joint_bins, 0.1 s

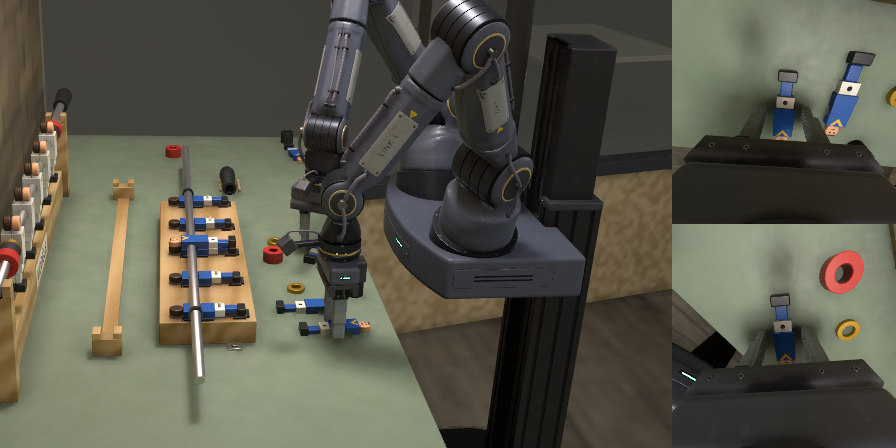R joints -41 49 -1 114 -27 33 3, 329 34 17, 0 0 -100, 87 -49 0, 50. L joints 30 25 6 120 -41 33 12, 353 349 16, 0 1 -100, 3 -100 -1, 50. Torso joints 538. Base. Camera 638 1759 779, -18 -91 -38, -98 17 6

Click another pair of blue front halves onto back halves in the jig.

127 128 127 129 127 125 129 23 128 128 128 128 129 129 127 24 128 128 128 128
